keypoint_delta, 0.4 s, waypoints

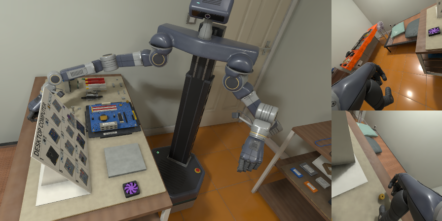R -561 761 851, 0 100 0, -64 0 -77, 32, tips 16 12 114, 16 75 108, 6 44 74, -10 40 66, -21 39 59. L 382 615 527, 0 100 0, 43 0 90, 10, tips 18 -29 107, 17 -64 108, 6 -44 74, -10 -40 66, -22 -39 59. Base. Camera 797, 8 58 81, 99 -14 0

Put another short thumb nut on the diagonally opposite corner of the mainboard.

R500500500489500487511500514t501512492i502488498m500500500r500500501l501500500 L500500500502500504498500496t500500500i500500500m500500500r500500500l500500500 B500500500
